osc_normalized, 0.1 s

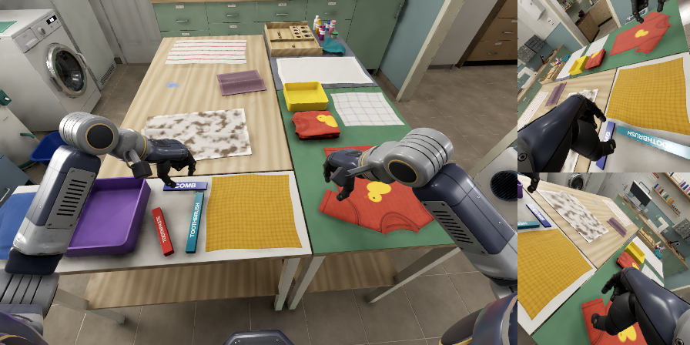R 443 -204 163, 0 0 -100, 96 27 0, 26, tips 15 17 124, 15 74 125, 7 44 74, -10 40 66, -22 39 59. L 502 175 150, 0 0 -100, -67 74 0, 22, tips 15 -21 124, 15 -72 125, 6 -44 74, -10 -40 66, -21 -39 59. Base. Camera 111 -4 620, 65 -3 -76, -5 -100 0

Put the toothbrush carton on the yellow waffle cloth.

[-0.016, -0.017, -0.018, -0.001, 0.000, 0.037, 0.43, 0.000, 0.000, 0.000, 0.000, 0.000, 0.000, 0.000, 0.000, 0.000, 0.000, 0.000, 0.000, 0.000, 0.000, 0.000, -0.024, -0.008, -0.029, 0.000, -0.001, -0.110, 0.59, 0.000, 0.000, 0.000, 0.000, 0.000, 0.000, 0.000, 0.000, 0.000, 0.000, 0.000, 0.000, 0.000, 0.000, 0.000, 0.000, 0.000, 0.000]
